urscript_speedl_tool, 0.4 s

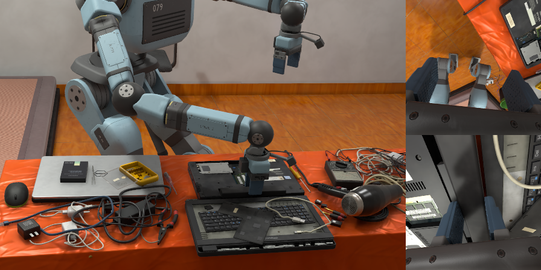R 197 801 1420, -1 100 3, 19 3 -98, 34. L 307 531 1761, 0 100 0, -56 0 -83, 94. Camera 850, 2 41 91, 100 -6 0

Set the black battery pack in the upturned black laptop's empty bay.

speedl(in_tool([-0.001, 0.000, 0.023, 0.00, 0.00, 0.00]), a=5) # right
rq_move(192) # right
speedl(in_tool([0.000, 0.000, 0.000, 0.00, 0.00, 0.00]), a=5) # left
rq_move(0) # left
